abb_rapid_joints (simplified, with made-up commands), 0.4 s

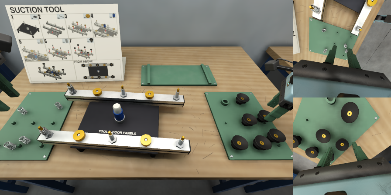R joints 116 74 -85 110 -90 92 -17, 454 -407 916, 0 0 -100, 80 -60 0, 60. L joints 125 69 -75 120 103 -107 -33, 409 338 1028, -1 -1 -100, -100 -7 1, 33. Torso joints 385. Base. Head 0 50. Camera 199 0 1283, 65 0 -76, 0 -100 0
T_ROB_R: MoveAbsJ [115.7,74.1,-85.2,110.3,-90.0,92.1,-17.2], v10, fine, tool0;
T_ROB_R: g_MoveTo 59.6;
T_ROB_L: MoveAbsJ [125.1,69.5,-75.0,119.9,103.4,-106.9,-33.0], v10, fine, tool0;
T_ROB_L: g_MoveTo 33.5;
Set_torso [384.8];
Set_base [0.0,0.0,0.0];
Set_head [-0.1,49.8];

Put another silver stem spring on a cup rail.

T_ROB_L: MoveAbsJ [124.7,70.7,-77.0,103.4,96.7,-107.7,-51.8], v300, fine, tool0;
Set_base [0.0,-0.1,0.0];
